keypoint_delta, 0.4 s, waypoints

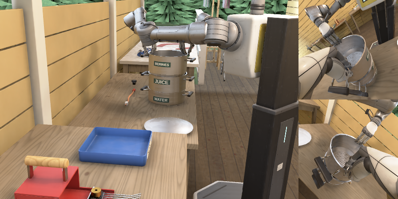R 246 351 1986, 2 100 -2, -100 1 -9, 0, tips 17 42 134, 26 57 136, 7 57 136, -11 61 131. L 6 355 1964, 2 100 -2, -100 2 -8, 0, tips 17 -43 133, 25 -57 136, 6 -59 135, -11 -61 131. Base. Camera 660, 1 32 95, 100 -2 0

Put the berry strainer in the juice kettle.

R501516500504500501495501500t501532484i495480490m499491495r500495498 L500516500500501500500501501t499471486i497517493m500510494r499504498 B500500500
